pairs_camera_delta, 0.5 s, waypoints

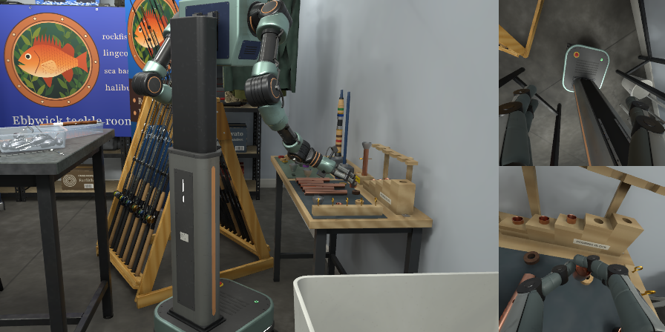R 390 54 1631, 87 48 9, 14 -6 -99, 8, tips 0 -17 145, 12 -4 142, -12 19 147. L -197 -65 1985, 8 100 2, 85 -6 -53, 126, tips 0 75 145, 12 -74 147, -12 -74 147. Base. Camera 496, 1 -97 -22

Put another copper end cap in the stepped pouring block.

R: position x=+85 y=-26 z=-22 rotation rx=-0.2 ry=+19.6 rz=+6.0 grip=-8 thumb thumb_x=+0 thumb_y=+10 thumb_z=-4 index index_x=+0 index_y=+1 index_z=-1 middle middle_x=+0 middle_y=-17 middle_z=-6 | L: position x=+0 y=+0 z=+0 | base forward=+0 left=+0 turn_left=+0.0
